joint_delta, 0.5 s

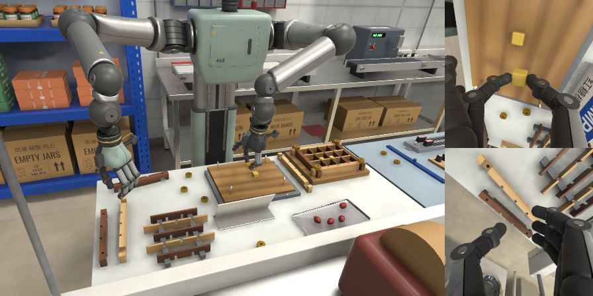R joints 117 62 -132 90 -72 12 66, 519 -476 174, 0 0 -100, 64 77 0, 36, tips 0 -27 145, 23 26 147, 0 26 147, -23 26 147. L joints 100 6 -118 102 -59 15 11, 405 -16 111, -19 -3 -98, 97 11 -19, 18, tips 0 19 145, 23 -87 140, 0 -17 147, -23 -87 140. Torso joints 785. Base. Camera 1255 -424 713, -82 29 -50, 31 95 4

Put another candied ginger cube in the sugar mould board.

R502500500501498501500499t500500500i500500500m500500500r500500500 L465459471491522465463486t500496499i500500500m500508498r500500500 T498 B500500500
